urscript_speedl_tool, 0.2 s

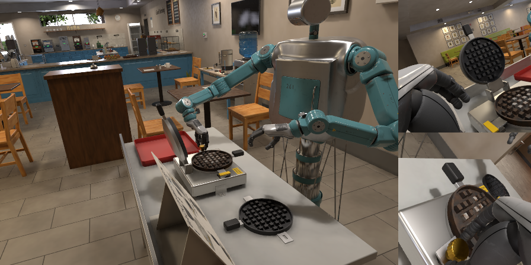R -21 546 1247, 0 100 1, 62 1 -78, 20, tips 16 23 124, 16 72 126, 6 45 63. L 209 433 971, -43 81 40, 90 42 13, 56, tips 15 -11 125, 21 -82 126, 4 -83 125. Base. Camera 652, -2 35 93, 100 6 0

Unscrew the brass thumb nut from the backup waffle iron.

speedl(in_tool([0.000, -0.002, -0.004, -0.01, -0.02, 1.91]), a=5) # right
rq_move(202) # right
set_thumb([-0.007, 0.000, 0.000]) # right
set_index([0.000, 0.000, 0.000]) # right
set_middle([0.000, -0.003, 0.025]) # right
speedl(in_tool([0.000, 0.000, 0.000, 0.00, 0.00, 0.00]), a=5) # left
rq_move(106) # left
set_thumb([0.000, 0.000, 0.000]) # left
set_index([0.000, 0.000, 0.000]) # left
set_middle([0.000, 0.000, 0.000]) # left
set_base([0.000, 0.000, 0.00])
